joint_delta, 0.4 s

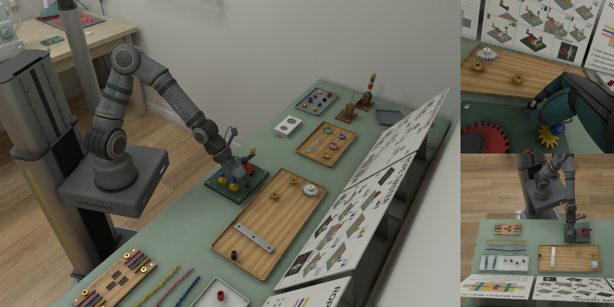R joints -78 31 -72 127 36 6 42, 507 49 46, 33 28 -90, 65 -76 0, 4, tips 15 27 104, 13 50 106, 6 38 52. Torso joints 428. Base. Camera 629 -724 826, -17 74 -65, 97 23 0

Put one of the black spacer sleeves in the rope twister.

R529499535502505480497496t501511497i502489496m500500501 B500500500
